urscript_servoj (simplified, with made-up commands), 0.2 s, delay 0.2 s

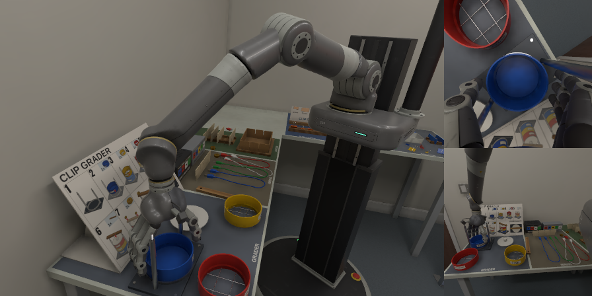R joints 7 68 -12 67 10 57 -35, 726 -129 68, 1 12 -99, 99 -15 0, 144, tips 0 -85 176, 30 82 178, 0 82 178, -30 82 178. Torso joints 869. Base. Camera 1002 323 601, -65 -64 -42, -72 69 5
servoj([0.1179, 1.1847, -0.2171, 1.1693, 0.1671, 0.9972, -0.6148])
rq_move(14)
set_thumb([0.000, -0.085, 0.176])
set_index([0.030, 0.082, 0.178])
set_middle([0.000, 0.082, 0.178])
set_ring([-0.030, 0.082, 0.178])
set_torso([0.869])
set_base([0.000, 0.000, 0.0000])

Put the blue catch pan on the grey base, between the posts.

servoj([0.1207, 1.2011, -0.2127, 1.1637, 0.1747, 0.9791, -0.6113])
set_ring([-0.030, 0.081, 0.178])
set_base([0.000, 0.000, 0.0005])
